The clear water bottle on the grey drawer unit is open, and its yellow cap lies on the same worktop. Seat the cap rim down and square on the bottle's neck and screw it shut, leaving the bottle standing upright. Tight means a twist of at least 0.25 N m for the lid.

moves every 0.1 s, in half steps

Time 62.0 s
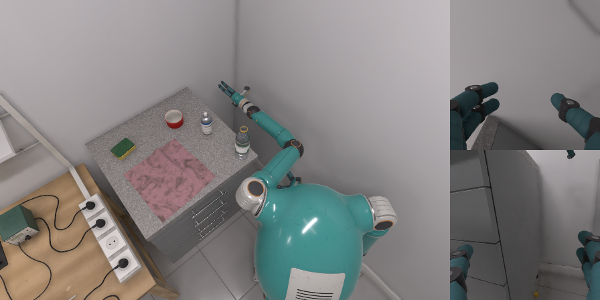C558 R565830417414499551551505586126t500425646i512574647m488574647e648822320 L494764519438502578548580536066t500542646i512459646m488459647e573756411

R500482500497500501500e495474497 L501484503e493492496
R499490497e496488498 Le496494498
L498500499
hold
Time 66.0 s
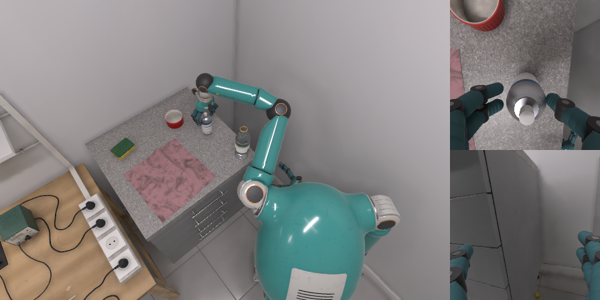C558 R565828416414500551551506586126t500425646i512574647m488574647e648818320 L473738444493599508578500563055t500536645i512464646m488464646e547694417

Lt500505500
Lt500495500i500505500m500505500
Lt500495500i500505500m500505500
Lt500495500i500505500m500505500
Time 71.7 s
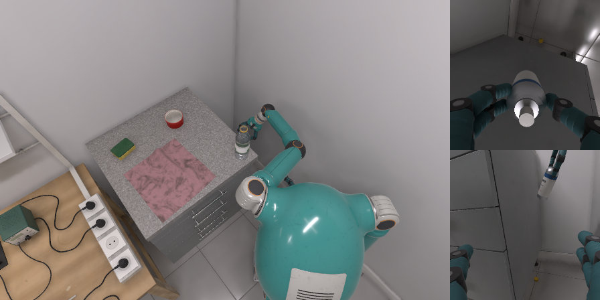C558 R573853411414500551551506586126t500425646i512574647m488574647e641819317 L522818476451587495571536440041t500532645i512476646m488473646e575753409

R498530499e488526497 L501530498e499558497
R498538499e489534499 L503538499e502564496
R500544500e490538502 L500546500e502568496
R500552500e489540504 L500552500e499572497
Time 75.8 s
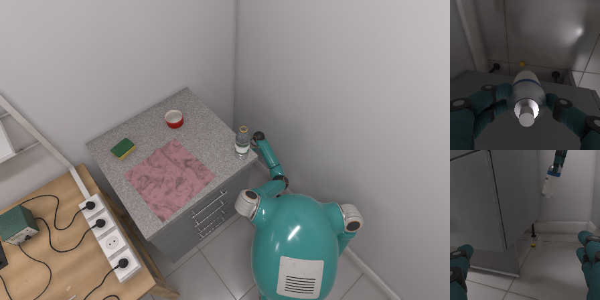C558 R573921411414499551551506586126t500425646i512574647m488574647e635882319 L523883479466594497558519421041t500533645i512476646m488473646e574848415

L501490525489550468500
L501500530494552468500
L499510533500552469500
L497530538509550469500
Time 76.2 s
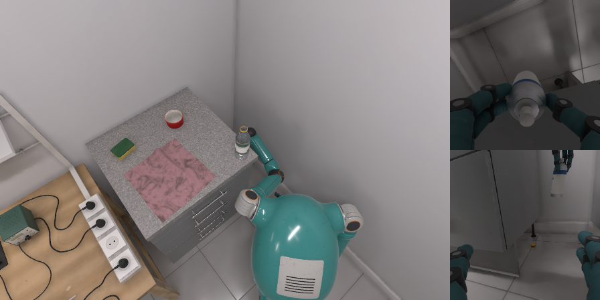C558 R573921411414499551551506586126t500425646i512574647m488574647e635882319 L524883486490599502526504404041t500533645i512476646m488473646e568845423

L492552543519546471500
L489576541528532478500e475530497
L487590536536518486500e487542476
L484600528541502493500e499552457
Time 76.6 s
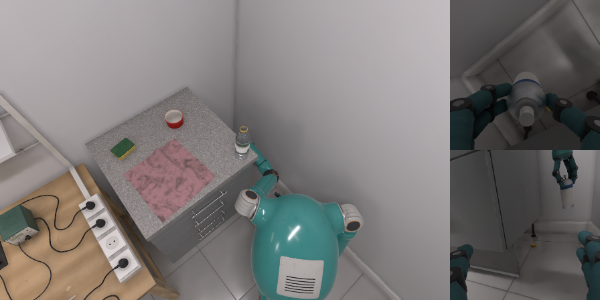C558 R573921411414499551551506586126t500425646i512574647m488574647e635882319 L523895494508598518504517402041t500533645i512476646m488473646e562851423

L481604520542490501500
L481606511541482507500
L480606504541476511500
L480606495537472516500e513544428
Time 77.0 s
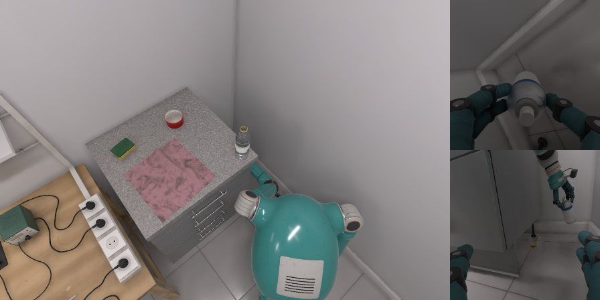C558 R573921411414499551551506586126t500425646i512574647m488574647e635882319 L517920499501587550511549414041t500533645i512476646m488473646e562863410

L477604484532468520500e514534436
L474600472526462528500e515522447
L472590462517462533500e515506469
L484556470508474524500e514494494
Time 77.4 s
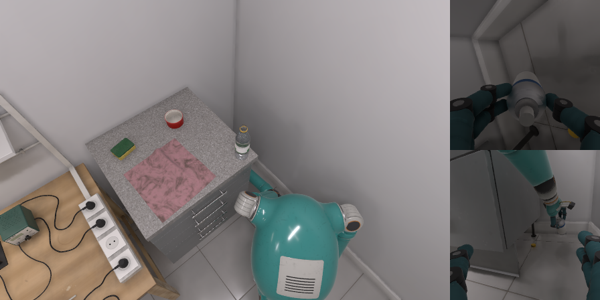C558 R573921411414500551551506586126t500425646i512574647m488574647e635882319 L511942494471574561519567428041t500533645i512476646m488473646e565868400

L494524481502488514500e513488506
L495508487497492510500e513486511
L495508487496492509500e511484514
L495508488496494509500e510482516
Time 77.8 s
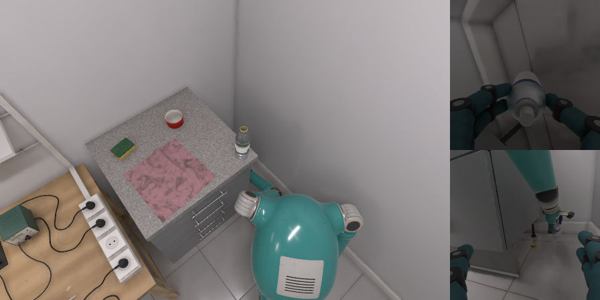C558 R573921411414499551551506586126t500425646i512574647m488574647e635882319 L509945490460571557519568429041t500533645i512476646m488473646e567865402

L495508488496494509500
L491508487496492509500
L493508488496494507500
L480508486496494509500
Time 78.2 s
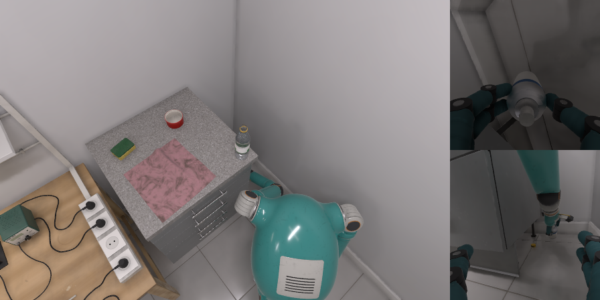C558 R573921411414499551551506586126t500425646i512574647m488574647e635882319 L507947488454571554518567428041t500533645i512476646m488473646e569861407

L470508483496492513500
L493508488496494509500
L514506489493496505500e484432577
L506502478486492511500e483450556
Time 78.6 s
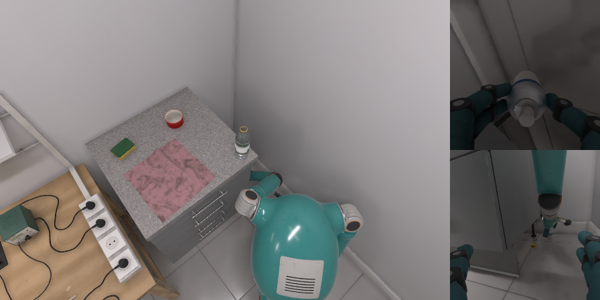C558 R573921411414499551551506586126t500425646i512574647m488574647e635882319 L505949485446569549517565426041t500533645i512476646m488473646e566849421

L494502472480490513500e487472531
L491502469480492514500e495490511
L488502470479492516500e497500501
L490500466474492516500e497500501
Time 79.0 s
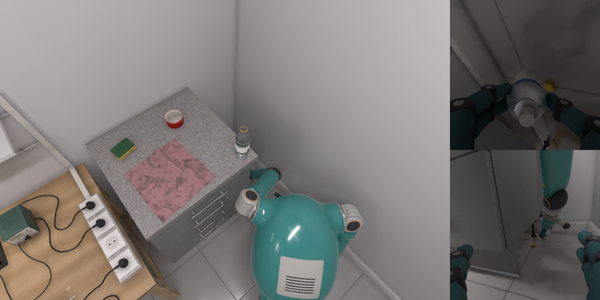C558 R573921411414499551551506586126t500425646i512574647m488574647e635883319 L504950479438569537516557420041t500533645i512476646m488473646e565846425

L491496464472492515500e499498502
L494496475480496508500e498498504
Le499498502
L498498499499500502500
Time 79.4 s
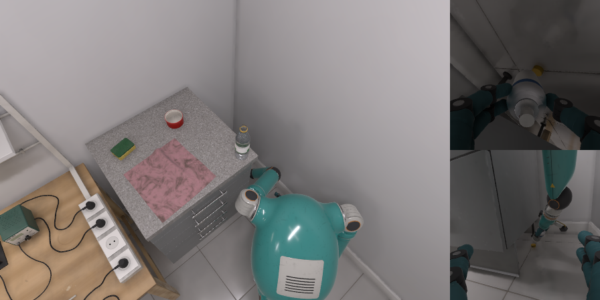C558 R573921411414499551551506586126t500425646i512574647m488574647e635882319 L502949473431569523516545412041t500533645i512476646m488473646e564845426

hold
hold
hold
Le505506494
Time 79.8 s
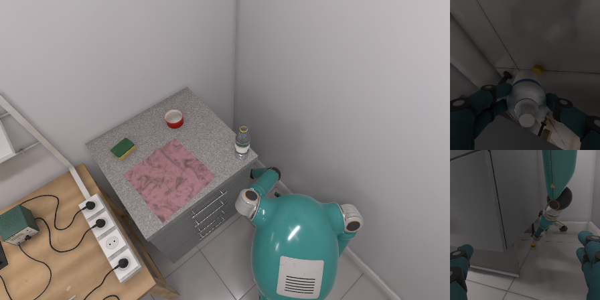C558 R573921411414499551551506586126t500425646i512574647m488574647e635882319 L502949473431568523515545412041t500533645i512476646m488473646e564845426

Le510512485
Le512516479
L502500501e511516478
Le510516480
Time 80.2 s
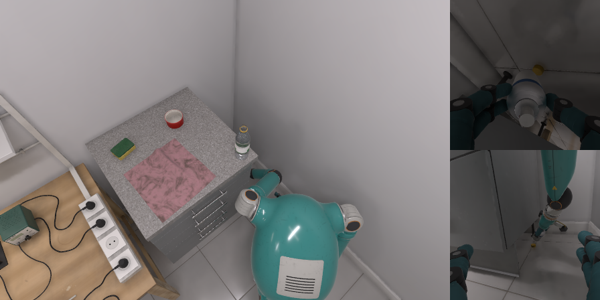C558 R573921411414499551551506586126t500425646i512574647m488574647e635882319 L502949473431568523515545412041t500533645i512476646m488473646e566848422

Le508516479
L503498499e509516478
Le509514478
Le506518478
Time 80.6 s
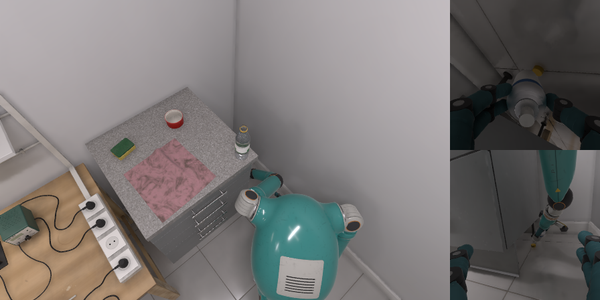C558 R573921411414499551551506586126t500425646i512574647m488574647e635882319 L503949473431568523515545412041t500533645i512476646m488473646e568852418

Le504520478
Le503522475
Le502522474
L500500500500500500500e500516482
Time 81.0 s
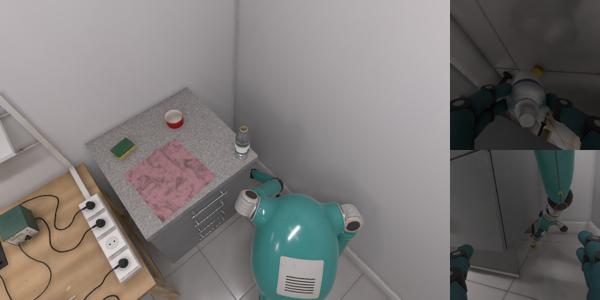C558 R573921411414499551551506586126t500425646i512574647m488574647e635882319 L502949473430568523515545412041t500533645i512476646m488473646e569856413

L502500501e500510491
hold
hold
hold
L491504500
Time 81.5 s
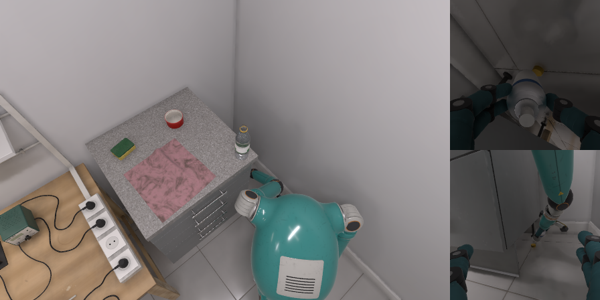C558 R573921411414499551551506586126t500425646i512574647m488574647e635882319 L502949473431568523515545412041t500533645i512476646m488473646e569857411

L479508501502500501500
L470512503503500504500
L467516504503500504500
L462518504503500504500
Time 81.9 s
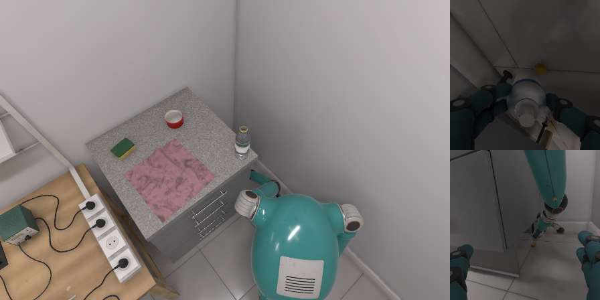C558 R573921411414499551551506586126t500425646i512574647m488574647e635882319 L497952473430567524515546413041t500533645i512476646m488473646e564861412

L462518504503500504500
L463520502503500504500
L465520503504500502500
L471518504504500502500
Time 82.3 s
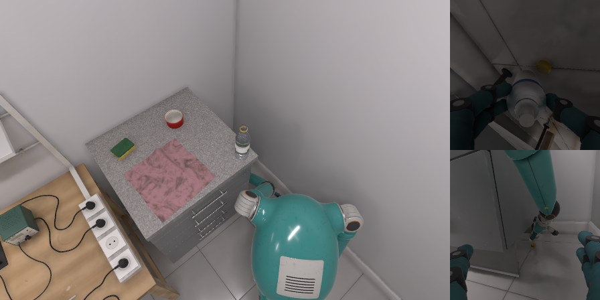C558 R573921411414499551551506586126t500425646i512574647m488574647e635882319 L488956474428565525514549414041t500533645i512476646m488473646e556866412

L479514503i500516495m500518493
L490506502501500503500
hold
L500500500500500500500
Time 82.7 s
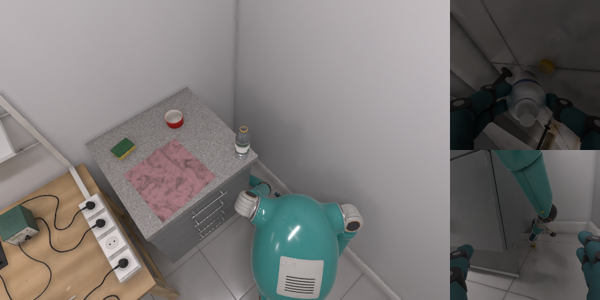C558 R573921411414499551551506586126t500425646i512574647m488574647e635882319 L486958475427564525513550414041t500533645i512476646m488473646e552868412

hold
hold
L498506499
L496514500
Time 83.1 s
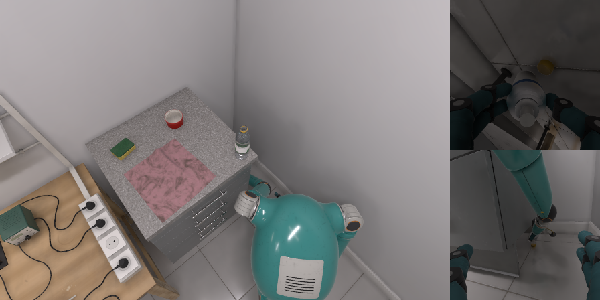C558 R573921411414499551551506586126t500425646i512574647m488574647e635882319 L485959475427564525514549414041t500533645i512476646m488473646e552868412

L494514499
L499510497
L505506498
L511502496
